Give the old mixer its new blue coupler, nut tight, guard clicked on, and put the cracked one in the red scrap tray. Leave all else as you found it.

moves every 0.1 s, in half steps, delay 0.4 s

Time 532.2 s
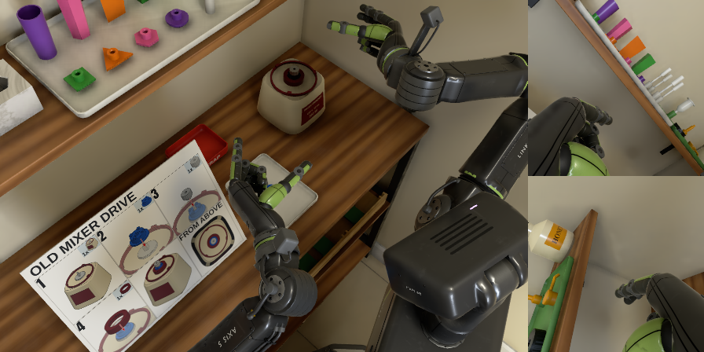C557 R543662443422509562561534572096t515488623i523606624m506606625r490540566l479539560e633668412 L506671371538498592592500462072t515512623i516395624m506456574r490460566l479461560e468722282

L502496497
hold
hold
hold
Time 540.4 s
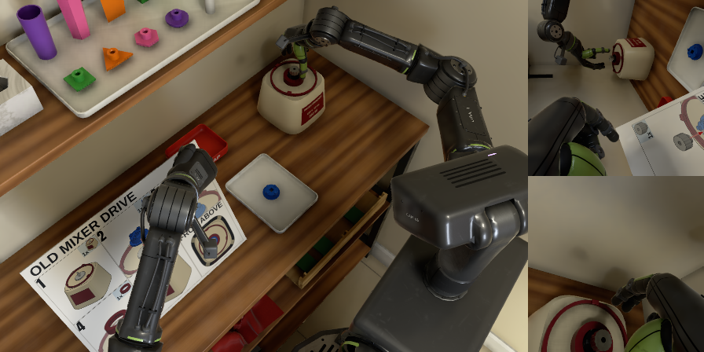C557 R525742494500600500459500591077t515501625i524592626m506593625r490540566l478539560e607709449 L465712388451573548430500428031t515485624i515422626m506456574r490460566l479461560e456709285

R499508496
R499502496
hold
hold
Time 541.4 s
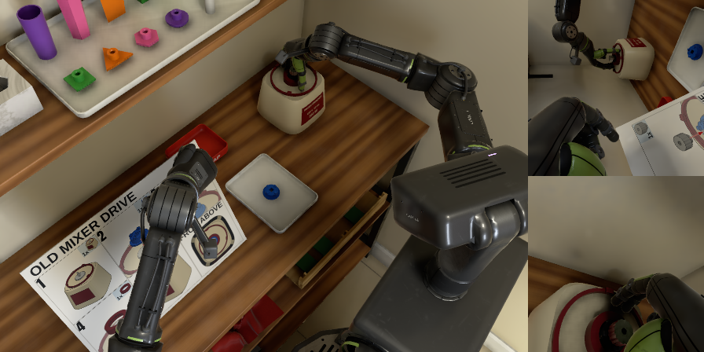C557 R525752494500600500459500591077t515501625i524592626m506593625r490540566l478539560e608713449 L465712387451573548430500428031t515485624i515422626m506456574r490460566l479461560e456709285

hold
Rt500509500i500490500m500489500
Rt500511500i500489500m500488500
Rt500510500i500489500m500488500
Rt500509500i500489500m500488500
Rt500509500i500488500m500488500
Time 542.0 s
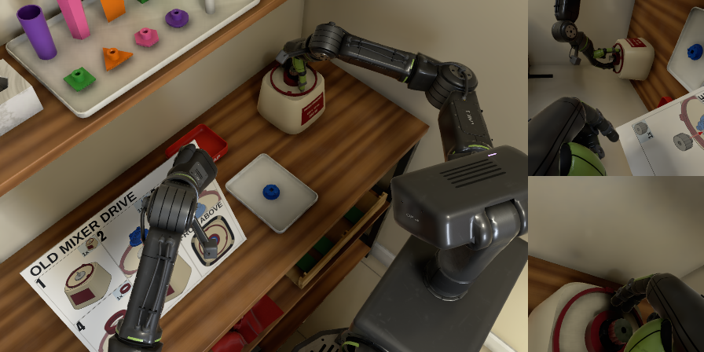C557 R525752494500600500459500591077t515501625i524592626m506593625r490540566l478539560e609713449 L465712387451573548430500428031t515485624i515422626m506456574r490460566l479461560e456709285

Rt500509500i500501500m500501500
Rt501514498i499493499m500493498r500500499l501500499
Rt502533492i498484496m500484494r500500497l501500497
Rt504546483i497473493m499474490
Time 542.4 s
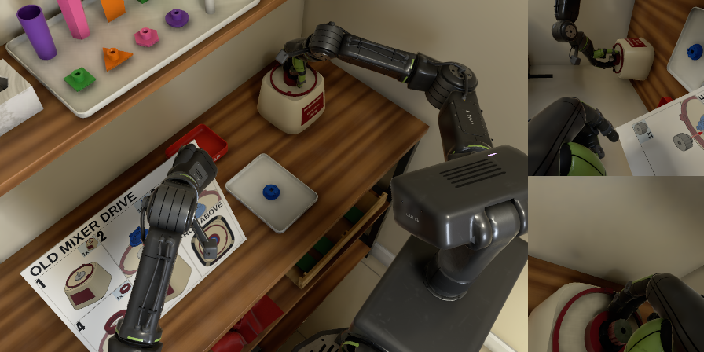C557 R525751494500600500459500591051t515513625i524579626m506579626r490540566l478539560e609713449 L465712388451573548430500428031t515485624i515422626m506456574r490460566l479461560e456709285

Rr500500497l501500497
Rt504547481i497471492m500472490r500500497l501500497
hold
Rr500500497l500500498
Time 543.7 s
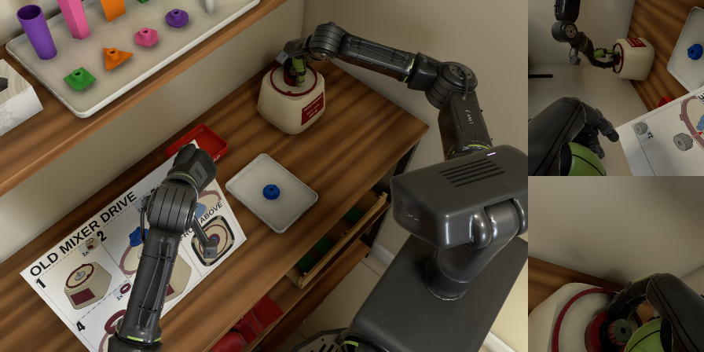C557 R525751494500600500459500591047t516515624i524577625m507578625r490541558l479540552e609713449 L465712388451573548430500428031t515485624i515422625m506456574r490460566l479461560e456709285

R499484497
R499486497
R501490496
R501494496
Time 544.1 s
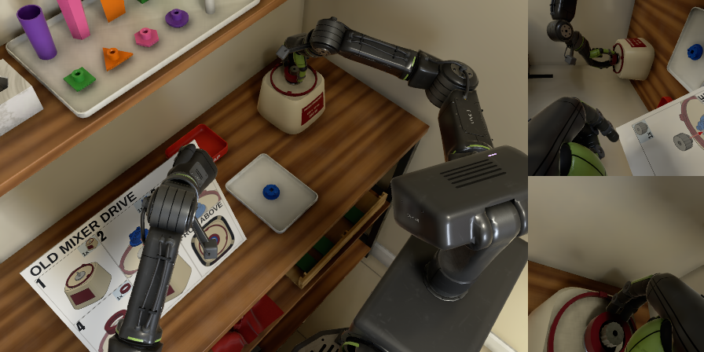C557 R525747494500600500459500591047t515515624i525577625m505578625r490541557l478541552e608711449 L465712387451573548430500428031t515485624i515422626m506456574r490460566l479461560e456709285

hold
hold
R501484496t503540488i497479495m500478493r500501500
R501470496t501516498i499492499m500491498
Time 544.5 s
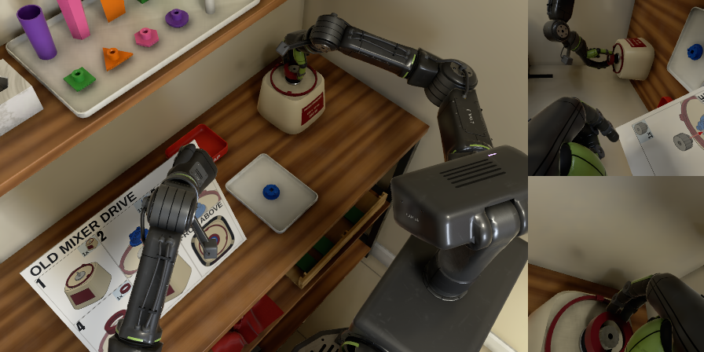C557 R525745494500600500459500591047t515515624i525577625m505578625r490542556l478542551e608711449 L465712387451573548430500428031t515485624i515422626m506456574r490460566l479461560e456709285

R502464492t500499500i500500501m500499500r500499500
R508466488500502500500t500501500i501500500m499500500r500499500
R524474470500506500500i500499500m500499500e521488499
R542486448500512500500t500512499i498495499m501497499r500499510l501497508e544490495
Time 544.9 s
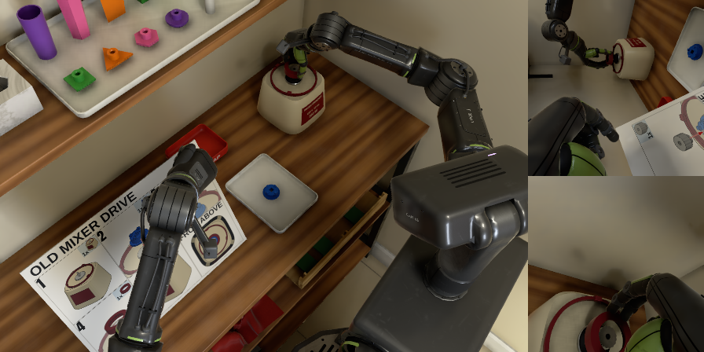C557 R525743494500600500459500591048t515515625i525577625m506578625r490542556l478542551e608711449 L465712388451573548430500428031t515485624i515422625m506456574r490460566l479461560e456709285

R561492427500516500500t501519498i497492499m501493499r500499507l501498506e562492491
R572498414500518500500t501525496i498489498m500490497r500500502l501499503
R572512412500520500500t502523496l501501498
R563530422498522499500m500489497
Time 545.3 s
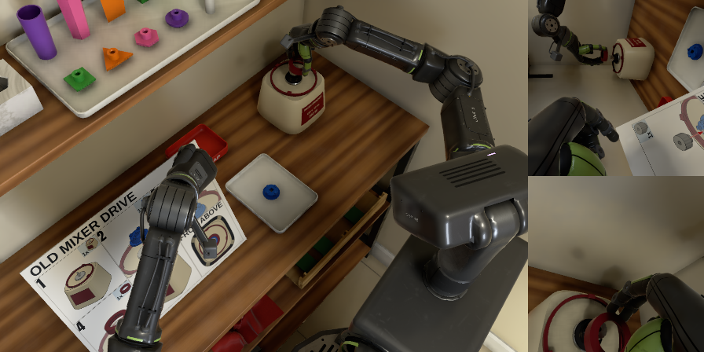C557 R529737490500600501462499593051t515512625i526578626m505579626r490542556l478542551e610708449 L465712388451573548430500428031t515485624i515422626m506456574r490460566l479461560e456709285

R546560441498522499500r500501497l500501498
R532588460498520499500l500500498
R522608471498520499500
R517612478500520500500r500501498l500501498
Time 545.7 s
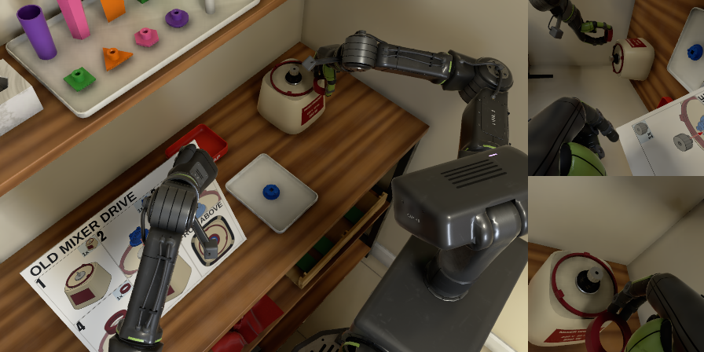C557 R542738475499600502474498597049t515514625i524577626m506579625r490541561l479540555e625707446 L465711387451573548430500428031t515485624i515422626m506456574r490460566l479461560e456709285

R515606480500518500500
R512594483500514500500
R508570488500510500500e487516502
R504548493
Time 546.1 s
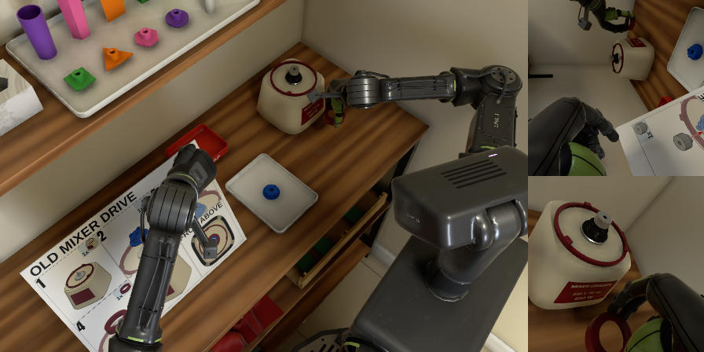C557 R551759465499600501492499600049t515515625i525577626m506578625r490542558l479540553e630710444 L465712388451573548430500428031t515485624i515422626m506456574r490460566l479461560e456709285

R501530498
R501520496r500501499l500500499
R501510496
R501506498
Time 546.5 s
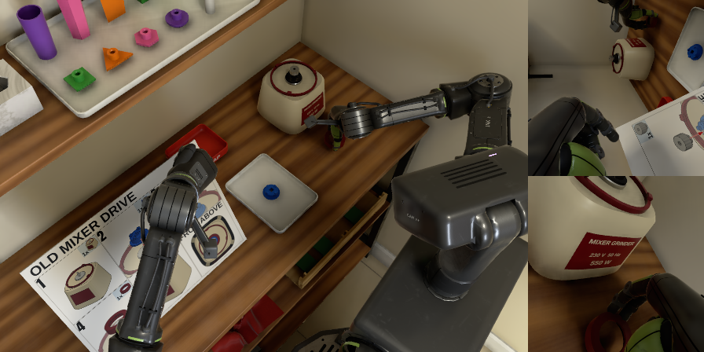C557 R553778462499600501501499600049t515515625i525577626m506578625r490542557l478542551e629715444 L465712388451573548430500428031t515485624i515422625m506456574r490460566l479461560e456709285

hold
R501502498
hold
hold
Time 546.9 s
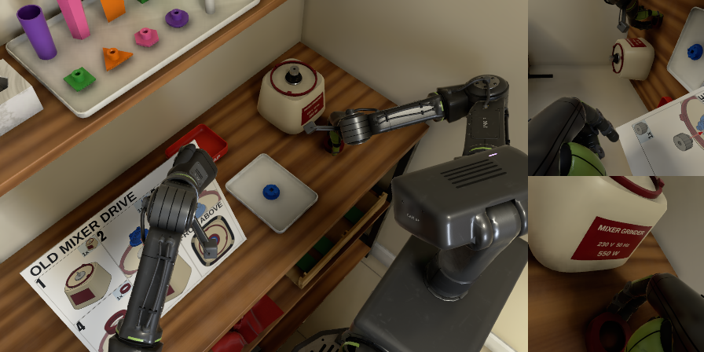C557 R553783462499600501501499600049t515515625i525577626m506578625r490543556l478542551e628717444 L465712387451573548430500428031t515485624i515422625m506456574r490460566l479461560e456709285

R501500498t501517498i499492499m500492499
R501498498t500506500i500497500m500497500
R501494498t500499500i500501500m500501500
R501488498t500497500i500503500m500503500
R501478498t500495500i500505500m500505500
R501468498500504500500t500494500i499508500m500507500r500498503l500499503
R498450506500512500500t500496500i499506500m500504500r500499503
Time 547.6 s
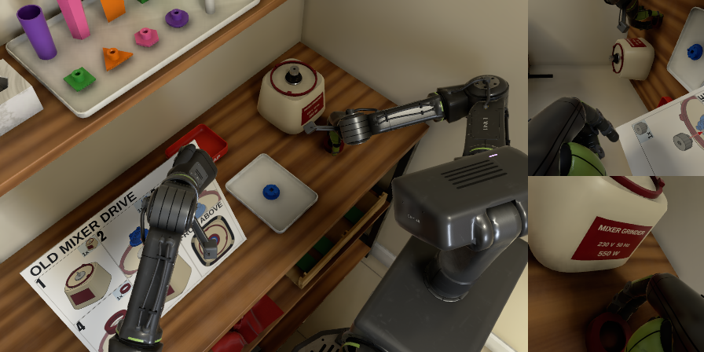C557 R553783462499600501501499600049t515514625i525578626m506579626r490543556l478542551e628717444 L465712387451573548430500428031t515485624i515422625m506456574r490460566l479461560e456709285

R494432517500522500500t501499500i499503500r500498506l501498506
R492412531500536500500r500499503l501499503
R490398539500546500500
R490408532498542499500r500500502l500500502
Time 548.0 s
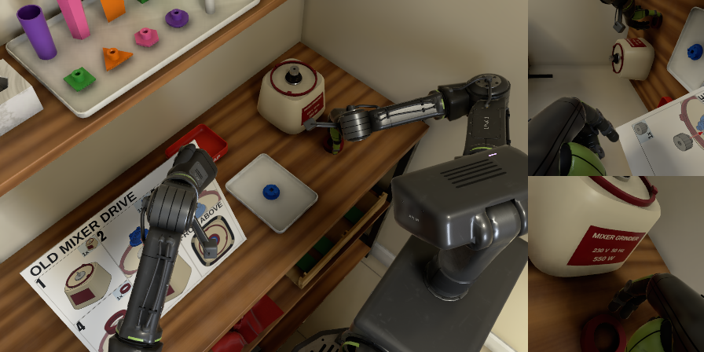C557 R553779462499600501502499600060t514509625i525583626m506584626r490543557l478541551e628716444 L465712388451573548430500428031t515485624i515422626m506456574r490460566l479461560e456709285

R491426527498534499500e456484513
R492436525500530500500e460462512
R482440530500534500500r500500502l500500502e450438513
R461442542500542500500e423422511 Le500500500
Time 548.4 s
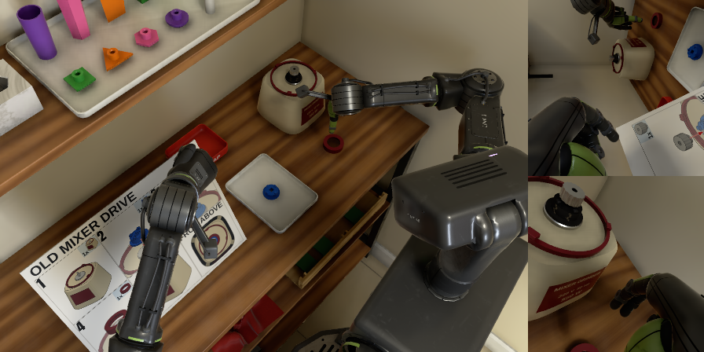C557 R551761469499600501528499596063t515508625i524586626m506586626r490541561l479539556e622714446 L465712387451573548430500428031t515485624i515422625m506456574r490460566l479461560e456709285

R444452549500546500500r500500502e402428504
R435472551500544500500r500499501l501500501e392444495
R432488549500538500500r500499501e383458485
R437494547500534500500e382468475
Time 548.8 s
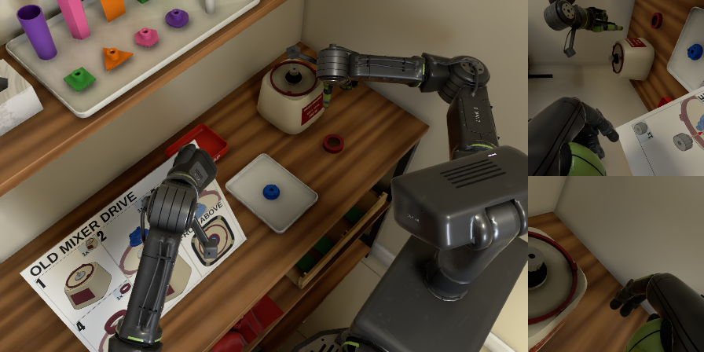C557 R548746476500600501552500586063t515508625i524586626m506586626r490541564l478539558e612706449 L465711387451573548430500428031t515485624i515422626m506456574r490460566l479461560e456709285

R445496541502530501500e386486468
R457498530502524501500
R479500512
R496502501502502501500
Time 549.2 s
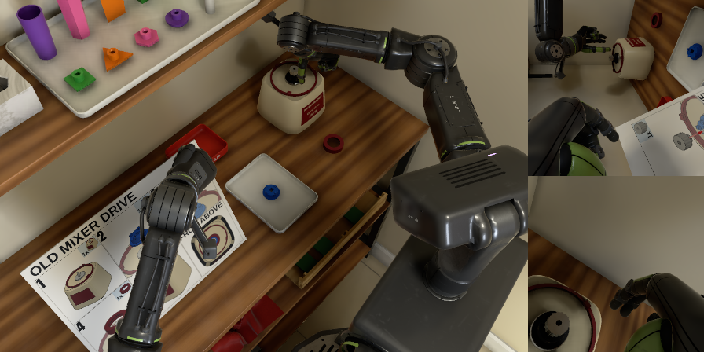C557 R534740487500600500577500564063t515508625i524586626m506586626r490540566l479539560e588693448 L465712388451573547430500428031t515485624i515422626m506456574r490460566l479461560e456709285

hold
hold
hold
hold
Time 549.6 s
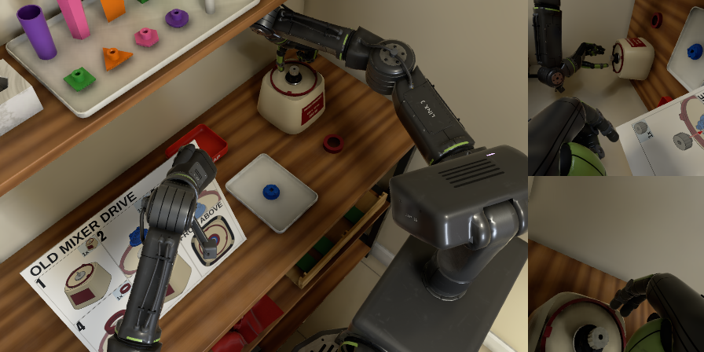C557 R525739494501600500587499550063t515508625i524586626m506586626r490540566l479539560e569691441 L465712387451573548430500428031t515485624i515422625m506456574r490460566l479461560e456709285

hold
R503500497
R503500497
hold
